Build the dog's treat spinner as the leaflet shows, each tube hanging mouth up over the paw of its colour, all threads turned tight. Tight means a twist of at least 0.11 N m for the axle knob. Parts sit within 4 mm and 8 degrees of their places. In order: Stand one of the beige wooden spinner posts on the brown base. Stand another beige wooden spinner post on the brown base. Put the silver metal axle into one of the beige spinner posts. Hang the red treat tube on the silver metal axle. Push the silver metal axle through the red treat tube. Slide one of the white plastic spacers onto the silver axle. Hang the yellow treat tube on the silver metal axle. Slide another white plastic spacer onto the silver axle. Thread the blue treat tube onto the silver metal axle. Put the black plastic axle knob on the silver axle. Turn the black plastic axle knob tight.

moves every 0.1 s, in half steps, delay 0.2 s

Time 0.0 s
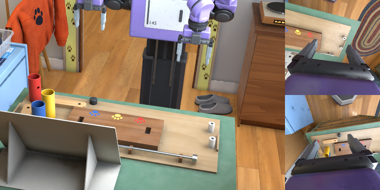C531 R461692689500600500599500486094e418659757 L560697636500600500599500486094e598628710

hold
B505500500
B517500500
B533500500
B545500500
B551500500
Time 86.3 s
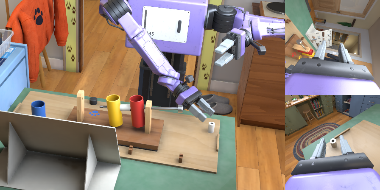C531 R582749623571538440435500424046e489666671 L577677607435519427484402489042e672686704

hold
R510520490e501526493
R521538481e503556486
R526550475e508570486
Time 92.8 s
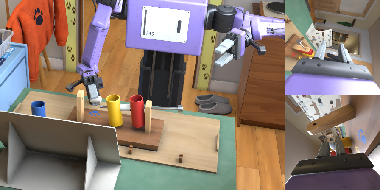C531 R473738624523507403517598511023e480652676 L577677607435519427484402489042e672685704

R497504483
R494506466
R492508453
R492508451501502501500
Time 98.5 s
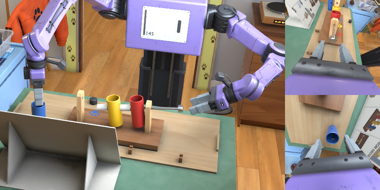C531 R422731611500600500516500401074e450649685 L559724602415551515517500599050e647700667

hold
hold
R500526500499502501500 L486508503
R499550501 L473516505499502499500
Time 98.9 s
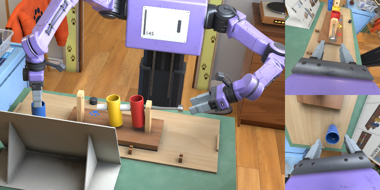C531 R422731611500600500515500401074e450649685 L559724602415550515517500599050e646700667

R499570501 L463522506
R497574500 L465520505
R500570500 L468518505
R501562501 L475516506
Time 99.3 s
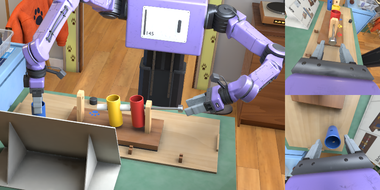C531 R422742611499600500514500401074e450653683 L554727603415551515518500598050e644702666

R501538501 L485510505
R500518500
hold
L500500500
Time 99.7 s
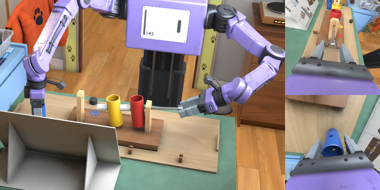C531 R422750611499600500514500401074e450657681 L551729604415551515518500598050e643703665

hold
R500500500500500500466 L500500500500500500471
hold
hold
hold
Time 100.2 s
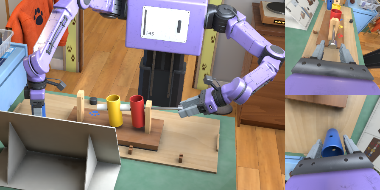C531 R422750611499600500514500401048e450657681 L550729604415551515518500598030e643703665

R500490500 L500502500500500503500
R500472500 L503506500502500507492
R500456500 L504510498502500510500
R501450501 L504512498503500511500
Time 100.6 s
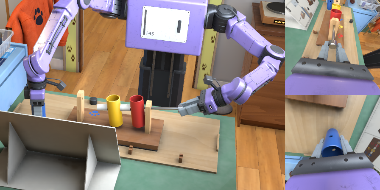C531 R422749611499600500514500401048e450656681 L550729603415550515518500598027e643703666

R501460501 L504514498503500511500
L504514498502500513500
R500492500 L504514498500500511500
L504512498502500510500
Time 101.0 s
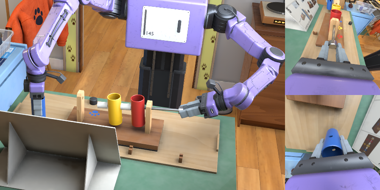C531 R422742611499600499514500401048e450653683 L551731603411544516518500598027e643706666

L503510500502500507500
hold
hold
hold
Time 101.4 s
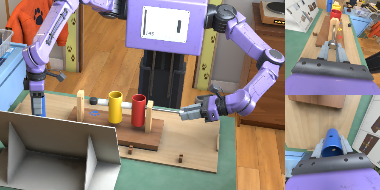C531 R422741611499600500514500401048e450653683 L552733603409538517518500598027e643708667

R504476501 L500500500
R511448503500502500500
R527410504500506500500
R543388508500510500500e522442532
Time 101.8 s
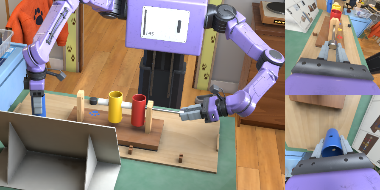C531 R423738611499600499514499401048e451651684 L552733603409538517518500598027e643708667

R565378510500512500500
R584384514501516499500
R604398516501520499500
R619418520503524500500
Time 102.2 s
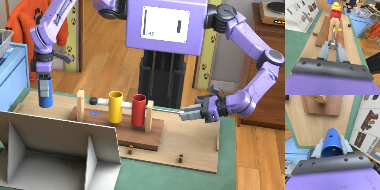C531 R433718612499600499506499400048e457639690 L552733603409538517518500598027e643709667

R635444521503526500500
R639468522501526499500
R628500520501524499500
R604528516500520500500
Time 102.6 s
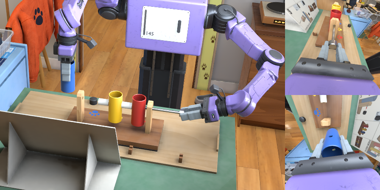C531 R455706616499600499492499400048e470630696 L552733603409538516518500598027e643708667

R567554511
R531572505501506499500
R507582501
R500584500
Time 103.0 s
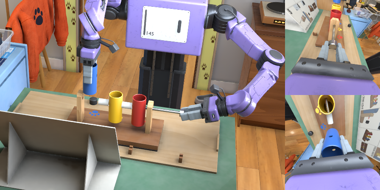C531 R469714618499600500483500402048e479629696 L552733603409538516518500598027e643708667

R499584501e492522473
R500580500
R500570500
R500556500
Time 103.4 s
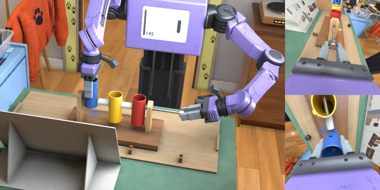C531 R469729618500600500482500402048e478633691 L552733603409538517518500598027e643708667

R500534500
hold
hold
hold
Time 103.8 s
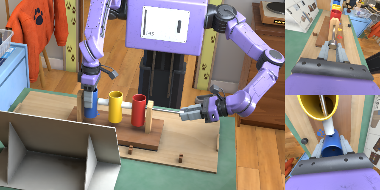C531 R469736618500600500482500402048e478636688 L552733603409538517518500598027e643708667

R499500501 L493500502500500500490
R499500501497502500500 L487502502
L483502503
L483502503501500501500
hold
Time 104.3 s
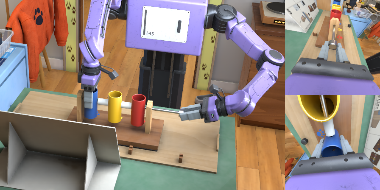C531 R469736618500600499482499402048e478636688 L551733603409537517518500598027e642709667

L493502502
hold
hold
hold
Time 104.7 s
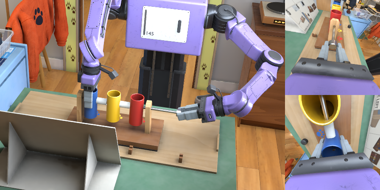C531 R469736618499600499481499402048e478636688 L549733604409537517518500598027e642709667

R500498500503500500500
R499496499 L497500500
L493500502
L487500502
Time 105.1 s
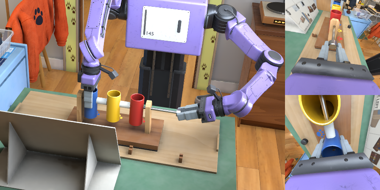C531 R469736618499600500481499402048e478636688 L549733604409537517518500598027e642709667

R499500501 L484500502
L486500503
L490500502
hold
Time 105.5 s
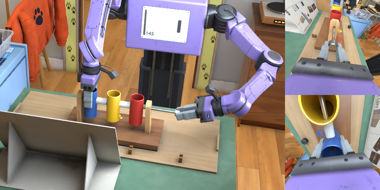C531 R468736618499600500481500402048e478636688 L547733604409537517518500598027e641709666

hold
hold
R500500500 L490500502
R500502500 L483500503499500499500
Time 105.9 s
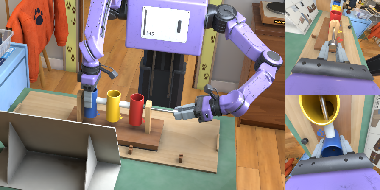C531 R469736618499600500481500402048e478636688 L546733604409537517518500598027e641709666

L476500505
L473500505
R503500500499500499500 L466502506
L458502509
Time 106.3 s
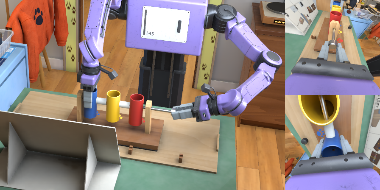C531 R468736618499600500481500402048e478636688 L544733604409538517518500598027e640710665

L451502511
L448500511
L463500506
L486500503
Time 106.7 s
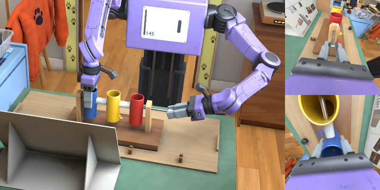C531 R469736618500600500482500402048e478636688 L537734606409538516518500598027e637710664

hold
hold
hold
hold
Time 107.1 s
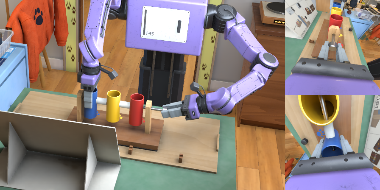C531 R469736618500600500481499402048e477636688 L535734606409538516518500598027e636710663

hold
R500498500 L499500501
L493500502
L485500505
L478500506
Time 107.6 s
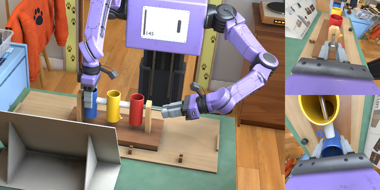C531 R469736618500600500481500402048e477636688 L535734606409538516518500598027e636711663

L476500505
L476500505
L480500503
L485500505
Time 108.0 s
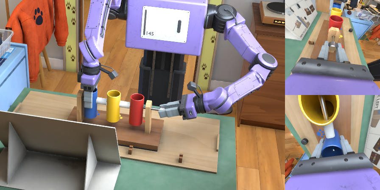C531 R469736618500600500481500402048e478636688 L532734607409538516518500598027e635711663

R506500500500500497500
hold
hold
L492500503
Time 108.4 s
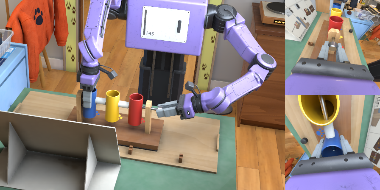C531 R468736618499600500481500402048e477636688 L531734607409538517518500598027e634711662

L499500501
L506500500
L511500500
L516500498
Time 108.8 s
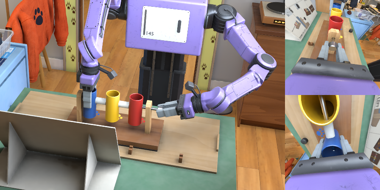C531 R468736618500600500481500402048e477636688 L531734607409538517518500598027e634711662

L520500497
L520498497
hold
hold
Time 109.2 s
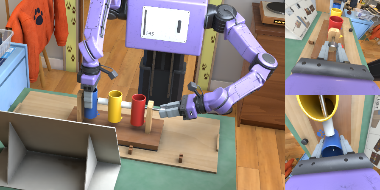C531 R469736618500600500481500402048e477636688 L534734606409538517518500598027e636711663

L503498500
hold
hold
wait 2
R501498501 L499500501
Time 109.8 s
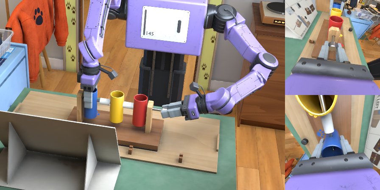C531 R469736618500600500481500402048e477636688 L535734606409538517518500598027e636710663

L494500503
L486500503
L482500505
R500498500 L479500505
L480500506
L482500505
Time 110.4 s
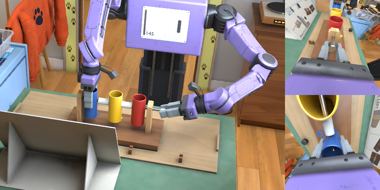C531 R469736618500600500481500402048e477636688 L533734606409537517518500598027e635711663

hold
L493500502
hold
hold
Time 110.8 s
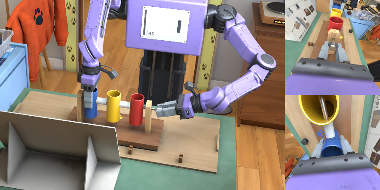C531 R469736618500600500481500402048e477636688 L530734607409537517518500598027e634711662

R500498500 L489500503
L476500505
L469500506
L469500506
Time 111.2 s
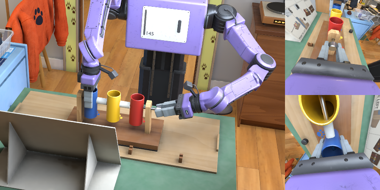C531 R469736618500600500481500402048e477636688 L528734607409537517518500598027e633711662

L479500505
hold
R506500500 L499500501
R510500498 L504500501
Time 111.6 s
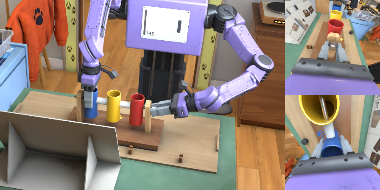C531 R469736618500600500481500402048e477636688 L525733608409537516518500598027e631711661

R510500498
R506498500
R499498501
R490500502
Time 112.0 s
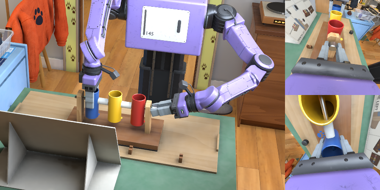C531 R470736618500600500481500402048e478636688 L526734608409537516518500598027e632711661

R489500503 L500500500
R493502502500500500526
hold
R500500500
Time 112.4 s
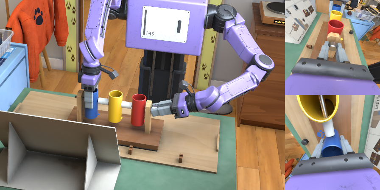C531 R469736618501600500481500402062e477636688 L526734608409538516518500598027e632711661

hold
hold
hold
L500500500500502500511
hold
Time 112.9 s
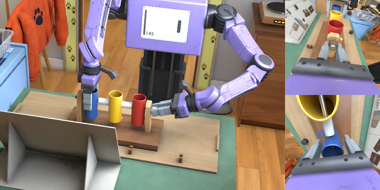C531 R469736618500600500481500402074e477636688 L526734608409538516518500598027e632711661

hold
hold
L504498501
L513498498
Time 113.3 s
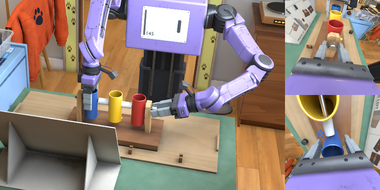C531 R469736618500600500481500402074e477636688 L526734608409538517519500598038e631711661

L516498498
L511498497
hold
hold
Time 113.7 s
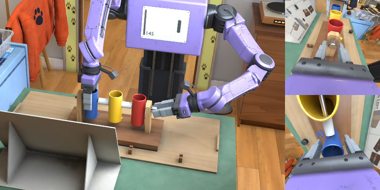C531 R469736618500600500481500402074e477636688 L528733607409538517519500598038e633711662

hold
L500500500500500500479
hold
hold
hold
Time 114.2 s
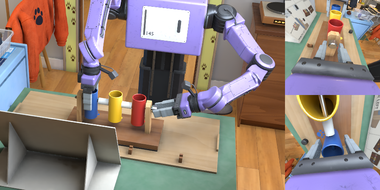C531 R469736618500600500481500402074e477636688 L528733607409538517519500598027e632711662

L496500502
L492500503
L489500503
hold
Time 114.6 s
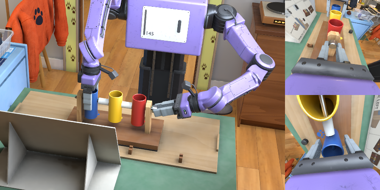C531 R469736618500600500481500402074e477636688 L528733607409538517519500598027e632711661

L499500501
L507500498
L510500498
L510500498
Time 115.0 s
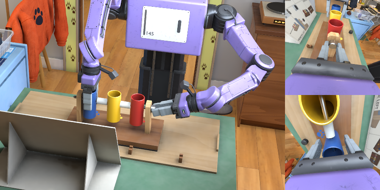C531 R469736618500600500481500402074e477636688 L527733608409537517518500598027e632711661

hold
hold
hold
R500500500500500500471
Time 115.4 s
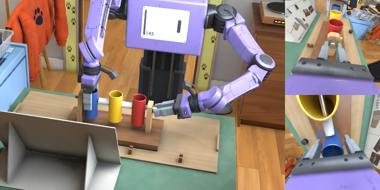C531 R469736618500600500481500402074e477636688 L528733607409537517519500598027e633711662

hold
hold
hold
R499500501
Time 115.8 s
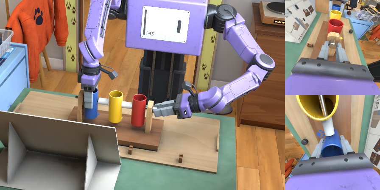C531 R469736618500600500481500402049e477636688 L528733607409537517519500598027e633711662

R496500502500500500496
R493500502
R492498503
R492498503
hold
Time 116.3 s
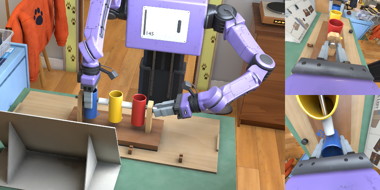C531 R468736618500600500482500402048e477636688 L528733607409537517519500598027e633711662

hold
R504500498
R510500498
R510500498
